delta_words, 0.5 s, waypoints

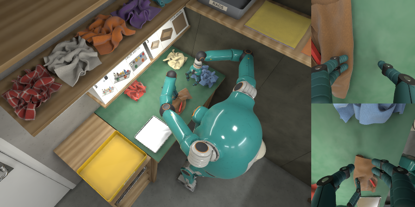R 288 1319 977, -13 98 -16, 79 0 -62, 40, tips 0 -29 146, 12 28 147, -12 28 147. L 124 1391 903, 1 100 0, -78 1 62, 70, tips 0 44 146, 12 -43 146, -12 -44 147. Base. Camera 1422, 1 86 51, 100 -1 0

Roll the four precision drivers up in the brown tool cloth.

R right 0 close 1t500500500i500500500m500500500 L right 6 up 28 near 11 tipaway 0 close 16t500494500i500506501m500507500 B500500500
